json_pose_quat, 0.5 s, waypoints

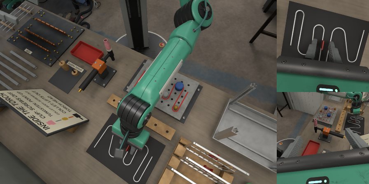R 429 -307 1130, 24 85 -46, 96 -15 22, 110. L 837 -22 864, 37 -22 -90, -52 -86 0, 30. Camera 878 67 1454, -39 -7 -92, 3 100 -9
{"right": {"position": [0.429, -0.307, 1.130], "rotation": [0.256, -0.612, -0.598, -0.450], "gripper": 0.110}, "left": {"position": [0.837, -0.022, 0.864], "rotation": [0.059, 0.939, -0.261, 0.215], "gripper": 0.030}}

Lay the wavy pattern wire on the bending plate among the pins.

{"right": {"position": [0.429, -0.307, 1.131]}, "left": {"position": [0.836, -0.022, 0.863], "gripper": 0.003}}
